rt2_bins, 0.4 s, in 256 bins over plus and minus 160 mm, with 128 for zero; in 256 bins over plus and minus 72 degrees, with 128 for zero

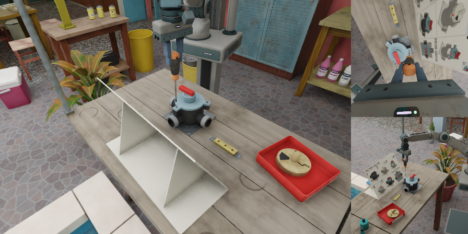R 680 253 289, -1 0 -100, 92 -39 -1, 30. Camera 1201 613 581, -63 -44 -65, -55 83 -3

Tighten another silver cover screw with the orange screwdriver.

0 127 129 113 128 128 145 208
